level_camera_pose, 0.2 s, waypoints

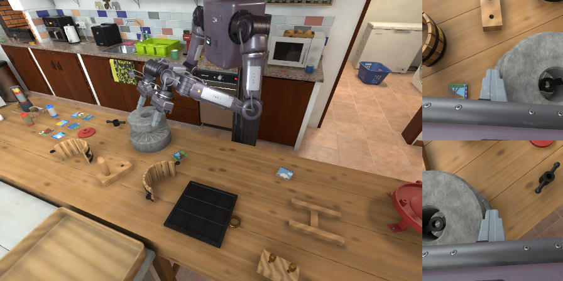R -370 481 889, -45 85 -28, -57 -3 82, 0. L -255 479 732, -39 85 -36, -63 4 78, 0. Base. Camera 636, -1 62 79, 100 1 0
R408620472455585472443497582000 L436620433461585464437504578000 B500500500

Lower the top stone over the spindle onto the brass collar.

R410618469456583467440500580000 L434618437456584467440500580000
